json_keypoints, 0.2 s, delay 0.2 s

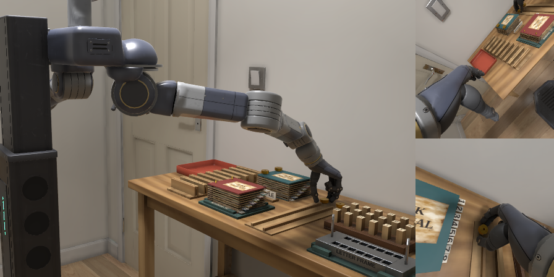R 706 -264 13, 0 0 -100, 96 -27 0, 35, tips 15 22 124, 24 72 126, 6 72 125, -10 40 67, -21 39 60. L 307 276 259, -12 0 -99, -96 24 12, 96, tips 15 12 123, 21 -106 124, 4 -106 125, -13 -107 122, -28 -104 102. Base. Camera -396 -1170 443, 57 80 -18, 81 -58 2
{"right": {"points": [706.6, -263.4, 133.1, 680.3, -256.1, 13.1, 732.7, -271.1, 13.1], "thumb": [15.2, 22.1, 124.0], "index": [24.2, 71.8, 125.7], "middle": [6.4, 71.6, 125.3], "ring": [-9.6, 39.6, 66.6], "little": [-20.8, 39.4, 59.8]}, "left": {"points": [321.4, 276.4, 377.9, 250.9, 289.6, 265.5, 362.8, 262.3, 252.0], "thumb": [15.1, 12.0, 123.1], "index": [21.1, -105.7, 124.2], "middle": [4.0, -106.2, 125.3], "ring": [-12.5, -106.9, 121.5], "little": [-28.1, -104.4, 102.2]}, "base": [0.0, 0.0, 0.000]}

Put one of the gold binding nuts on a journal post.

{"right": {"points": [706.5, -263.3, 133.3, 686.5, -257.7, 13.3, 726.2, -269.1, 13.3], "thumb": [15.3, 28.9, 124.5], "index": [23.2, 62.8, 125.7], "middle": [6.4, 64.2, 125.4], "ring": [-9.7, 39.7, 66.4], "little": [-20.4, 39.3, 59.1]}, "left": {"points": [321.5, 276.4, 377.8, 250.9, 289.6, 265.6, 362.8, 262.3, 251.9]}, "base": [-0.2, 0.1, 0.000]}
